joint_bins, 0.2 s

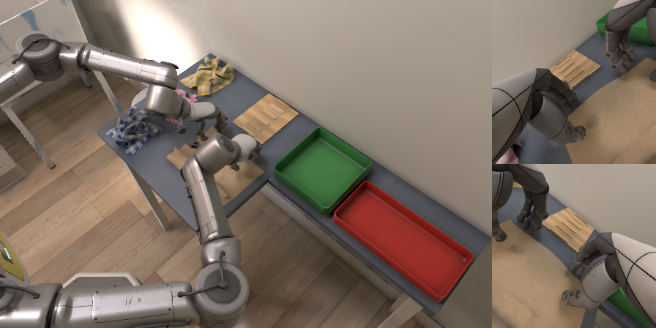R joints 60 48 -67 102 40 -61 66, 726 -141 38, 2 8 -100, 99 17 3, 36, tips 14 25 134, 24 76 135, 7 77 135, -12 77 131. L joints 82 34 -82 75 -121 52 -118, 733 -6 38, 2 -9 -100, -98 17 -4, 35, tips 14 -25 134, 25 -77 135, 6 -77 135, -11 -77 131. Torso joints 629. Base. Camera 336 -660 968, 35 44 -83, 72 -69 -7

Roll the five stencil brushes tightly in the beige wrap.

125 127 128 126 124 131 128 87 128 128 128 128 128 128 128 128 128 128 128 128 126 126 128 125 127 126 127 88 128 128 128 128 128 128 128 128 128 128 128 128 128 128 128 128
